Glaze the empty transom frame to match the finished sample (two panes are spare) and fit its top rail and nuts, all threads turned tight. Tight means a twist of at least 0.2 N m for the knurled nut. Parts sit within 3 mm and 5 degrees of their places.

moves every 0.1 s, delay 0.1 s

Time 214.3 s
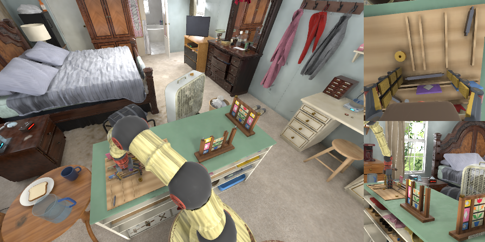C543 R415732360500600501406500465122e465578321

R501499500501500500460
R501499499500500500460
hold
R502498500500500501460
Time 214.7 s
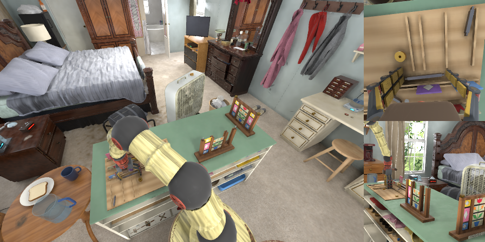C543 R414732360500600501406501465114e465578321

R502498500500500501460
R501498500500500500490
R501498500500500500490
R501498500500500500490
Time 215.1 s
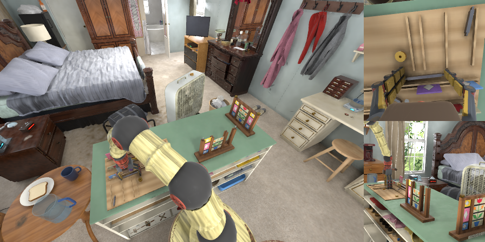C543 R414732360500600501406500465109e465578321

hold
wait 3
R504493500
R507488501
R513489503
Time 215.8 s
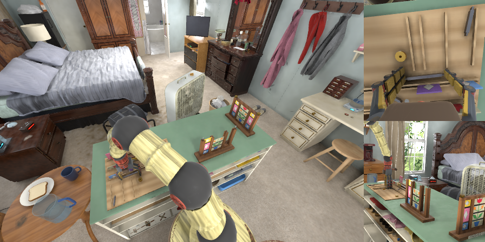C543 R415731360500600501406500465109e466577320

R519494505
R522498506
R522499506
R521498506
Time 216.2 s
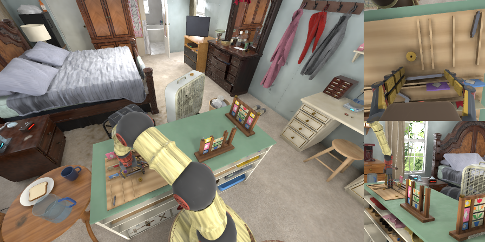C543 R421729362500600501406500465109e470574321

R521498506
R521498506
R522498506
R522498505
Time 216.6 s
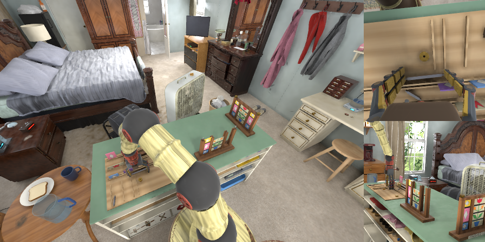C543 R430729364500600501406500465109e474572323

R521498505
R520499505
R519500505
R512504504
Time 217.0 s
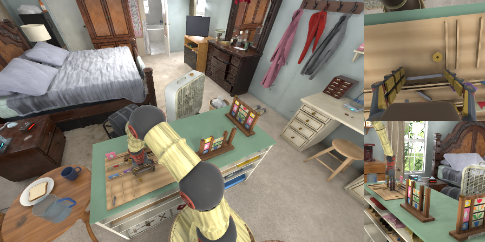C543 R438729366500600501406500465109e478571325

R505507501500500500513
R502506500
hold
hold
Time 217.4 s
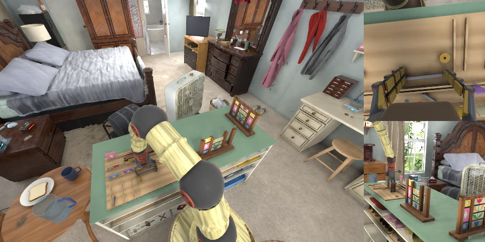C543 R441732367500600501406500465109e479572326

hold
hold
hold
hold
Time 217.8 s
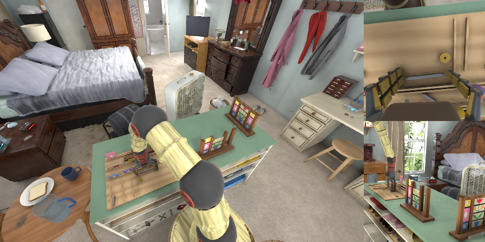C543 R441731368500600501406500465123e479572327

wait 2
R501493499500500500460
R501488499500500500460
R501481500500502500460
R502477500500505500500
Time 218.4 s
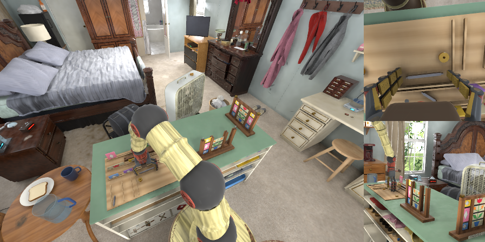C543 R441729367500600501406500465123e480570325

R501475501500511500500
R501478501500517500460
R501485502500525500460
R502493502499531500460
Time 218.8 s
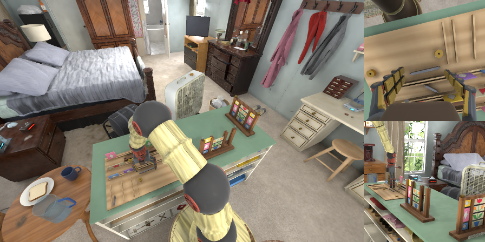C543 R441720368500600502402500480107e483565322

R502499502499535500460
R501502502500537500460
R501502502500538500460
R502502502500537500460
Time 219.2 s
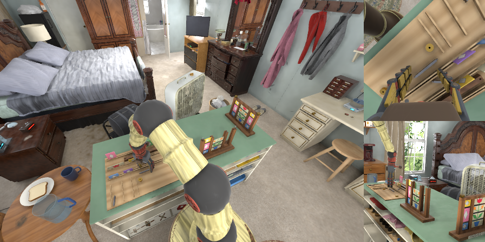C543 R441719369500600501404500530070e483565322

R502502502500537500463
R502502502500535501500
R501502502501530501500
R502501501500524500500
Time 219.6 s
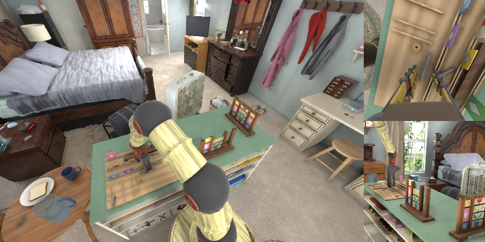C543 R441721370500600501434499575034e483566324

R501500500500517500500
R501499500500511500500
R502499500500505500500
R502499500
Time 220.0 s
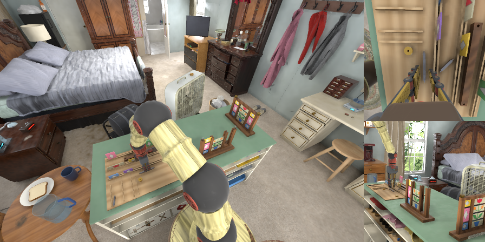C543 R441722370500600501456499590024e483566324

hold
hold
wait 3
R501505499
R500512499
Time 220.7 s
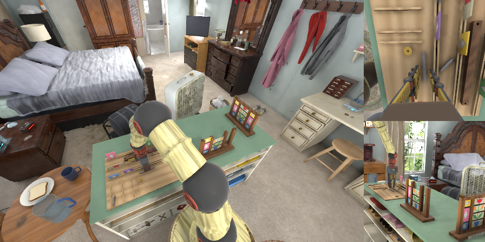C543 R441722370500600501457499590024e483566324

R500517500
R501515501
R501508500
hold
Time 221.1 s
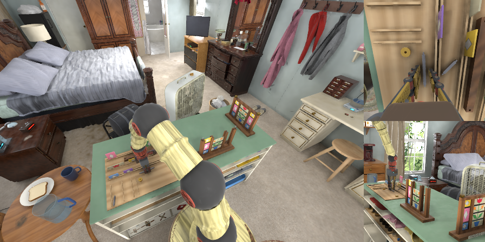C543 R441729370500600501457499590024e480571327

hold
R502498500500500500476
hold
hold
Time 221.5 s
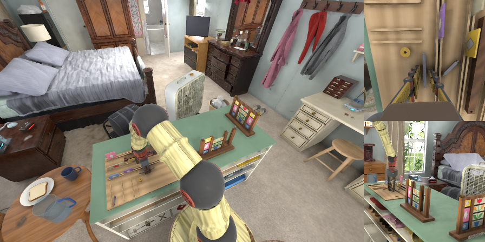C543 R441729370500600501457499590024e480571327

hold
hold
hold
hold
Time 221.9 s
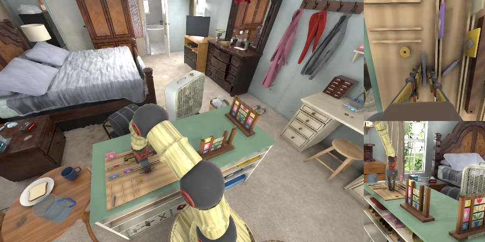C543 R441729370500600501457499590014e480571327

hold
hold
hold
hold
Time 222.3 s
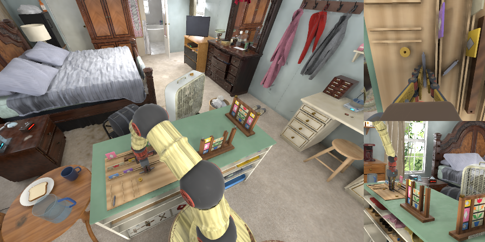C543 R441729370500600501457499590008e480571327

hold
R501493499
R501487500
R503478501500502500500
R508471501499504500500
R515464504499509501500
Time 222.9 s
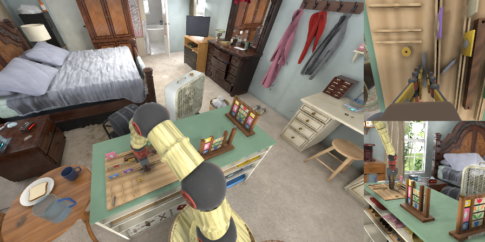C543 R442725370500600501458499591008e482568325

R523463506499515501500
R532464510500522500500
R539467512500528500500
R545469514499532500500
